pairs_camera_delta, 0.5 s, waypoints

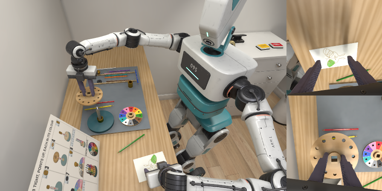R -288 -11 875, -2 70 71, 100 3 0, 35. L 55 325 731, -16 26 95, -96 18 -21, 76. Base. Camera 1640, 2 -70 -71

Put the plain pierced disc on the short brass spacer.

R: position x=+45 y=+50 z=-33 rotation rx=-0.4 ry=+0.0 rz=-0.1 grip=-10 | L: position x=+0 y=+0 z=+0 | base forward=+0 left=+0 turn_left=+0.0
